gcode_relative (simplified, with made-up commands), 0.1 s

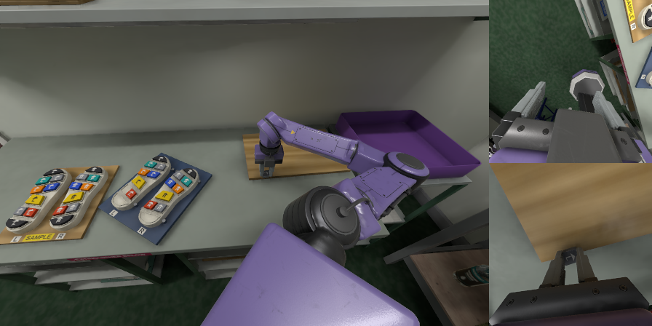R 284 -464 879, 0 0 -100, -81 -58 0, 24. L 484 332 1131, 0 0 -100, 0 -100 0, 94. Base. Head -54 48. Camera 96 -64 1417, 39 -54 -75, -81 -59 0

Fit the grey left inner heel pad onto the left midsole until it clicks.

T1 G91 G1 X8.9 Y9.1 Z12.8 A0.0 B0.0 C1.5 S0.3
